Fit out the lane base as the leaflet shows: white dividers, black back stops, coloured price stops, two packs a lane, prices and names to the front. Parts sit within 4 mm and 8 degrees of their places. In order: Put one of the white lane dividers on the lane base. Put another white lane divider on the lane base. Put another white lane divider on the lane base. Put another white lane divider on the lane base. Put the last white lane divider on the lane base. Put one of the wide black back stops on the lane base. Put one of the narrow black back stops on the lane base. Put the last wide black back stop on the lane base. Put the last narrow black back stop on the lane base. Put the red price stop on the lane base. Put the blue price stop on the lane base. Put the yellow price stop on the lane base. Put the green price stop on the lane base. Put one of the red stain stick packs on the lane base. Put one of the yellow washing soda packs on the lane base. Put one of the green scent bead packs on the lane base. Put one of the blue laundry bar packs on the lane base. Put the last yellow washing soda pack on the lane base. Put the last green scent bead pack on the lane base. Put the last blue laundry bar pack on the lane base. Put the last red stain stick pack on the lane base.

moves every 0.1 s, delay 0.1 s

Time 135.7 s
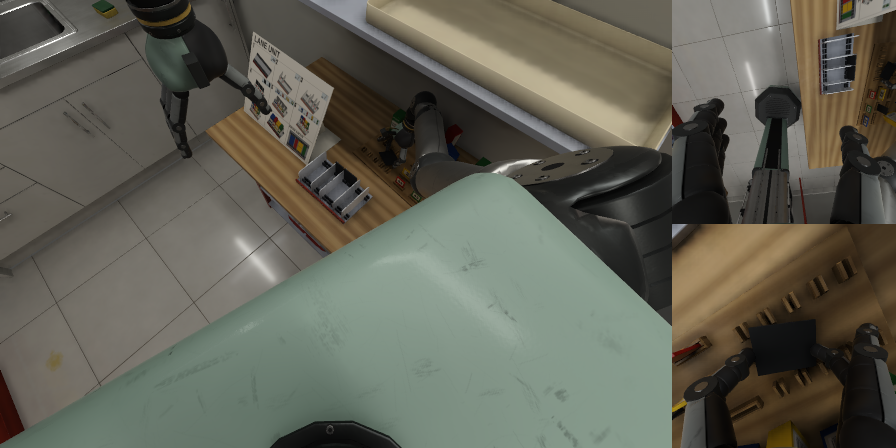C566 R556694406478597496477498597063t500458645i523586642m500538647r477585642e551612322 L452578329500600501585500552126t500576645i523426647m500426647r477426647e414492263 E469566

R496484492501498500500r500496502
R492482481501493499500r500496502
R487481468502488497500
R481480455503482496500
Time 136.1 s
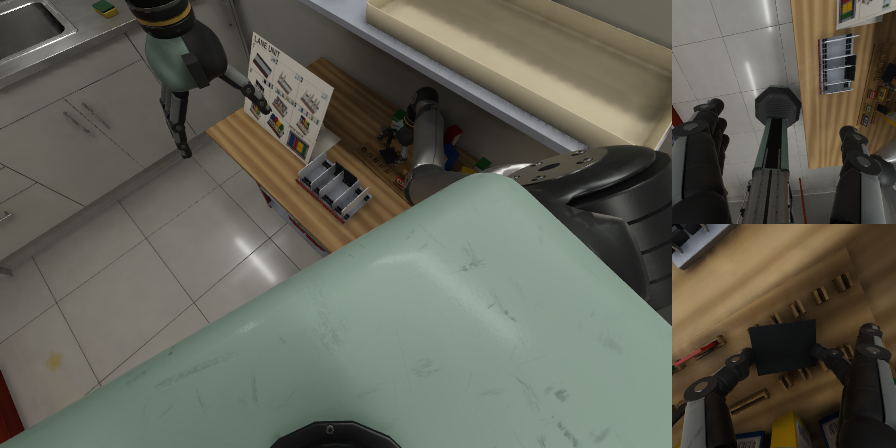C566 R553687401479598496471497596063t500458645i523588641m500538647r477580644e545620313 L452578329500600501585500552126t500576645i523426647m500426647r477426647e414492263 E469566

R474481446503477495500
R470482444503474495500
R466485445503472495500e475514454
R462488447504469494500e477510454
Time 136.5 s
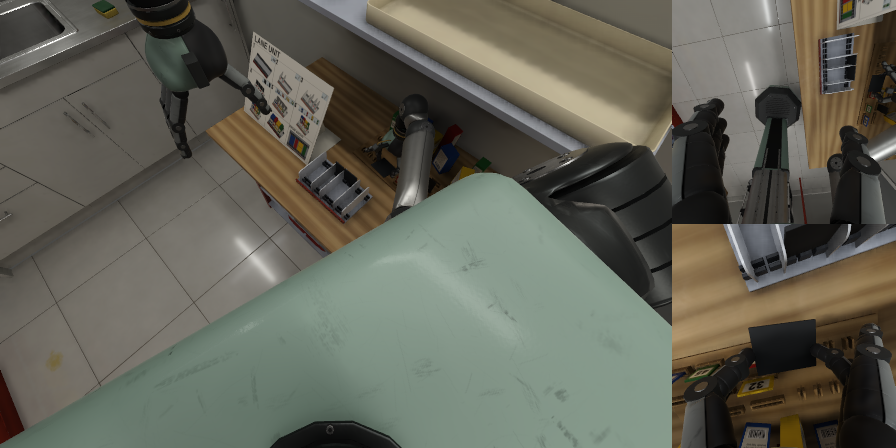C566 R542680380488599496439496579063t500458645i523588641m500538647r477579645e534629291 L452578329500600501585500552126t500576645i523426647m500426647r477426647e414492264 E469566

R460491450504468494500
R458493452504467494500
R457494454504466495500e503505458
R457496458503466495500e515505464
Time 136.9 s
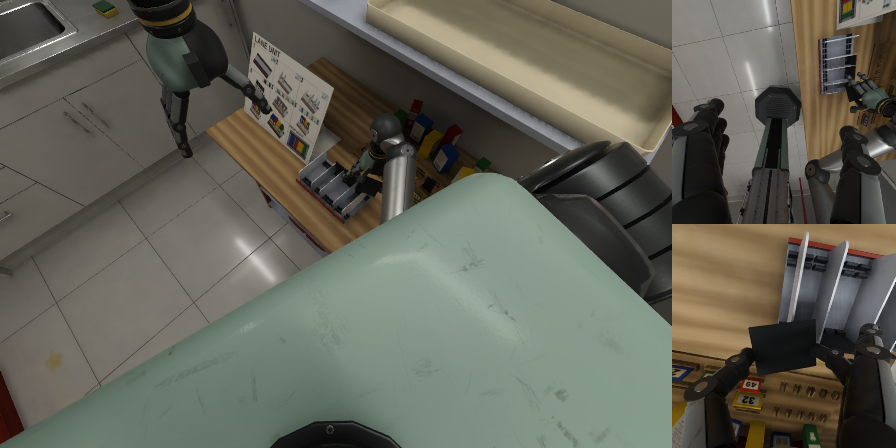C566 R525677359499600500409499542063t500458645i523588641m500538647r477579645e531632270 L452578329500600501585500552126t500576645i523426647m500426647r477426647e415492264 E469566

R457498460503465495500
R459501464502466495500
R459505468501465496500
R460509473499466498500
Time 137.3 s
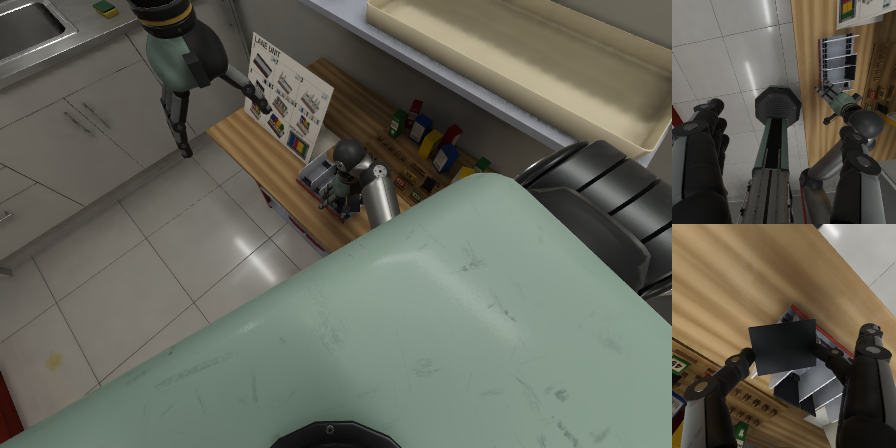C566 R507676343506600506401507492063t500458645i523588641m500538647r477579645e537633261 L452578329500600501585500552126t500576645i523426647m500426647r477426647e414492265 E469566

R461515476497466500500
R464521481495467503500
R470525486494471504500
R477527489495478505500
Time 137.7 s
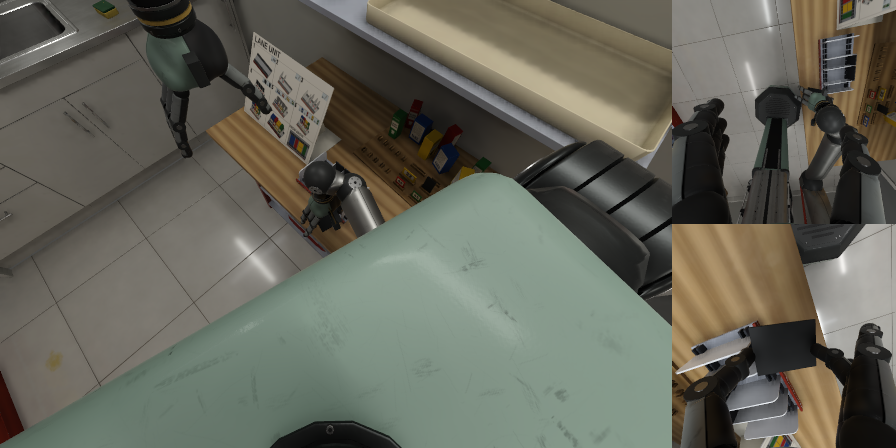C566 R491684334503600503417505445063t500458645i523588641m500538647r477579645e536633262 L452578329500600501585500552126t500576645i523426647m500426647r477426647e415492264 E469566

R486525493496486504500
R494518497498493502500
R498511499
R500504499500499501500
